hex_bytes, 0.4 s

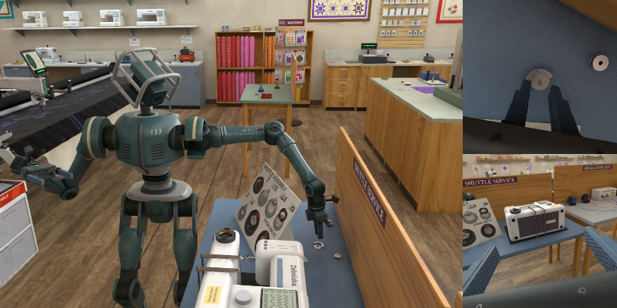R -649 544 1276, 87 7 -49, -47 -18 -86, 110. L 343 833 1345, 13 99 2, 10 0 -100, 24. Base. Camera 894, -1 34 94, 100 2 0

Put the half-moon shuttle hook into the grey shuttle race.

8008008008008008000007E28138DC7E87EC81AC75800800800
